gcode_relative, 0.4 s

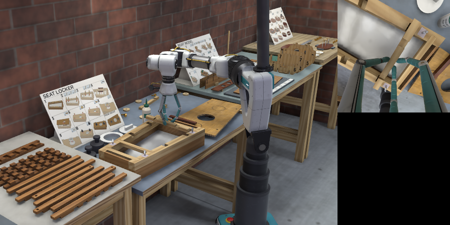R 406 -160 125, 0 1 -100, -70 -71 -1, 21, tips 0 -20 200, 11 9 198, -14 9 199. Base. Camera 700 1793 971, -14 -92 -37, -99 15 1

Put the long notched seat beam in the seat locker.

G91 G1 X-0.9 Y-0.1 Z-0.4 A0.0 B0.0 C0.0 S6.8
